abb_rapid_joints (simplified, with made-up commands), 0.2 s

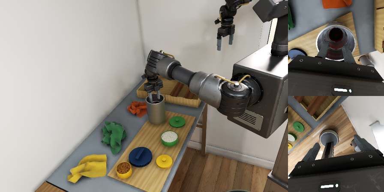R joints 139 36 -126 108 -75 35 154, 484 -309 426, 0 0 -100, 0 -100 0, 110. L joints 98 6 -122 57 -67 23 132, 653 159 185, 0 0 -100, -19 -98 0, 44. Torso joints 866. Base. Camera -265 858 961, 70 -47 -54, -62 -78 -12
T_ROB_R: MoveAbsJ [139.2,36.4,-126.5,108.4,-74.6,34.8,154.2], v10, fine, tool0;
T_ROB_R: g_MoveTo 110.0;
T_ROB_L: MoveAbsJ [97.7,6.0,-122.3,56.5,-66.9,23.2,132.1], v10, fine, tool0;
T_ROB_L: g_MoveTo 44.5;
Set_torso [865.6];
Set_base [0.0,0.0,0.0];

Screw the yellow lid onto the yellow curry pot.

T_ROB_R: MoveAbsJ [139.2,36.4,-126.4,108.5,-74.5,34.7,154.3], v10, fine, tool0;
T_ROB_L: MoveAbsJ [101.5,8.2,-121.6,61.8,-68.2,23.9,134.6], v200, fine, tool0;
T_ROB_L: g_MoveTo 44.4;
